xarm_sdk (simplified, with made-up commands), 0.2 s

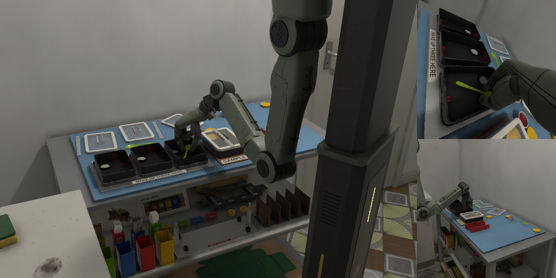R 513 -63 863, -1 1 -100, 93 37 0, 3, tips 19 41 148, 21 75 150, 8 53 87, -14 48 78. Base. Camera -414 986 1599, 55 -70 -45, -78 -62 1
arm.set_servo_cartesian([513.5, -63.3, 862.7, -179.8, -0.7, 111.5])
arm.set_gripper_position(23)
arm.move_thumb(19.4, 41.5, 148.3)
arm.move_index(20.9, 74.8, 149.8)
arm.move_middle(8.1, 52.6, 87.3)
arm.move_ring(-13.5, 48.4, 77.8)
base.move(0.0, 0.0, 0.0)

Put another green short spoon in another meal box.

arm.set_servo_cartesian([514.9, -58.0, 876.3, -181.3, -0.7, 112.8])
arm.set_gripper_position(6)
arm.move_thumb(19.9, 44.4, 147.8)
arm.move_index(21.3, 71.5, 149.3)
arm.move_middle(8.1, 52.5, 88.1)
arm.move_ring(-13.5, 48.5, 78.2)
